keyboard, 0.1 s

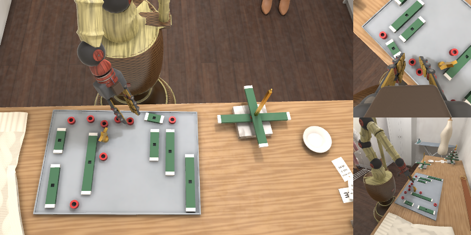R -138 1002 488, 33 90 -30, -67 0 -74, 43. Base. Camera 1080, 3 90 43, 100 -4 0

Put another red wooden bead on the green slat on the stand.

> r1
